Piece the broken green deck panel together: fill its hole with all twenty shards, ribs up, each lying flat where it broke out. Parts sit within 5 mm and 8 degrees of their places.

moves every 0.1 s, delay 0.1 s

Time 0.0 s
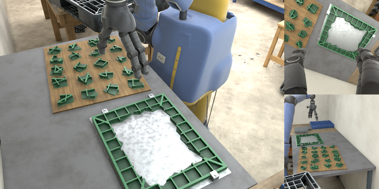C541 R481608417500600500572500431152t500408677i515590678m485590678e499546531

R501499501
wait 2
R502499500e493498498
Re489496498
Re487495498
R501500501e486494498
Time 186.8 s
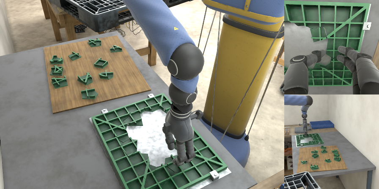C541 R526676378501600499540498408036t500470676i515529678m485529678e480550469

R500492503
R499485507
R495484517
R492486528
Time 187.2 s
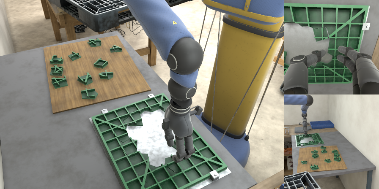C541 R525672381501600498540498408036t500470676i515529678m485529678e478548470

R487490538500501500500e473495527
R484495545e471495531
R483498549501501499500e469498537
R483498550e470499539
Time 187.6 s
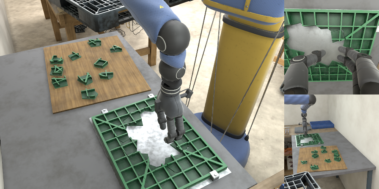C541 R519669398501600498539498408036t500470676i515529678m485529678e466545483

R483499550501501500500
R484500550
R484499550501501500500
R483499550501502500500e477499543
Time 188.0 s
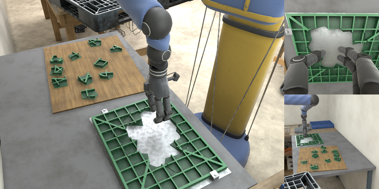C541 R511669421501600498538498407036t500470676i515529678m485529678e453545501

R483499550e479496543
R483499551501501500500e481497544
R483499550501501500500e482500547
R483499550501501500500e483499549
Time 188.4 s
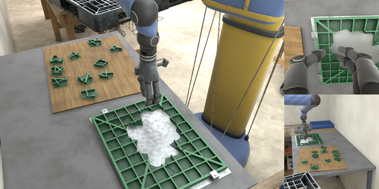C541 R503669444500600498536498407036t500470676i515529678m485529678e443543521

R483500549501502500500e485499550
R482499550e487498552
R483498550501501500500e489496553
R483499549501501500500
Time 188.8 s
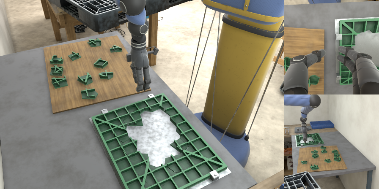C541 R495669466501600498534498406036t500470676i515529678m485529678e436542544

R483499549501502500500
R483499550
R483499550501501501500e498496559
R483499550501501501500e501495559
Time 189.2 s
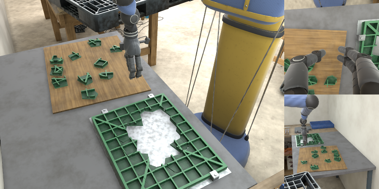C541 R487669489501600499532499405036t500470676i515529678m485529678e433542570

R483499549501501500500e505497560
R483499550501502500500e508498563
R483499550e511498565
R483499551e515499567
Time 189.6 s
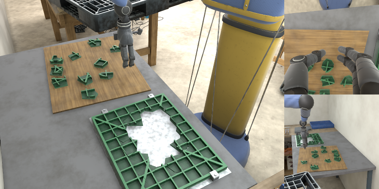C541 R478669511500600499530499404036t500470676i515529678m485529678e435540596

R483499550501501500500e518499565
R483499550501502500500e522499562
R484499549e524497562
R483498550500501501500e529496561
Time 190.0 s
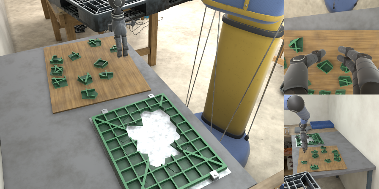C541 R470669534501600500528499404036t500470676i515529678m485529678e443539625

R484498549
R484499546501501501500
R486500541
R488501536
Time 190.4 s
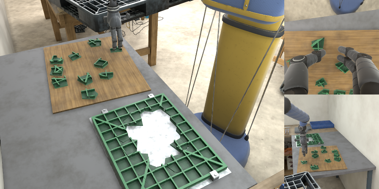C541 R463669555500600500527500404036t500470676i515529678m485529678e457538650

R490503530
R492505523
R495507515
R499508506
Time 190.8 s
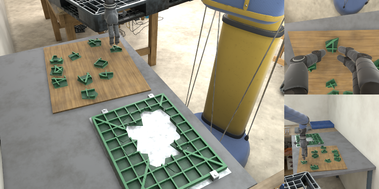C541 R459671567500600500527500404036t500470676i515529678m485529678e466538663

R500507502500501500500
R501504500
R502501500
R502500500
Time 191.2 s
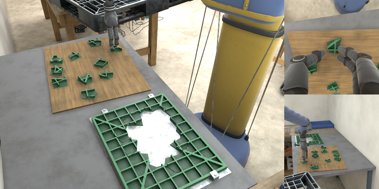C541 R458674569500600500526500403036t500470676i515529678m485529678e467538663

hold
hold
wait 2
R502503499
R502507499501500501500
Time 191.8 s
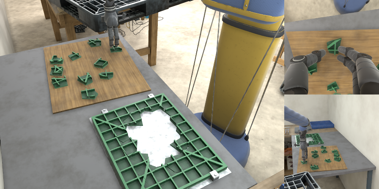C541 R458675569500600500526500403036t500470676i515529678m485529678e466538663

R502509500
R502510500
R502509500
R501506501
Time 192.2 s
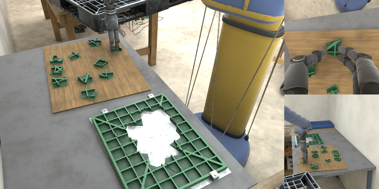C541 R458679568500600501526501403036t500470676i515529678m485529678e464539660

R501504500
R502502500
hold
hold
